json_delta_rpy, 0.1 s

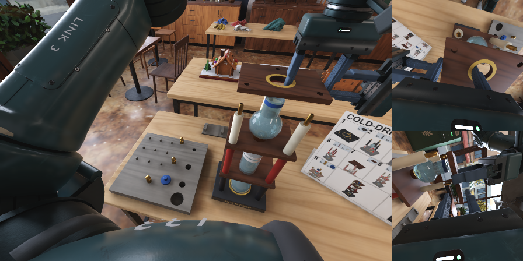R 533 -91 1182, -21 98 0, 0 0 100, 36. L 488 -35 1189, 0 0 -100, -20 98 0, 65. Base. Head 27 45. Camera 102 37 1358, 63 32 -70, 45 -89 0

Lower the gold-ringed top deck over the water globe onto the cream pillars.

{"right": {"position": {"x": -1.0, "y": 9.2, "z": 0.9}}, "left": {"grip": 0.52}}
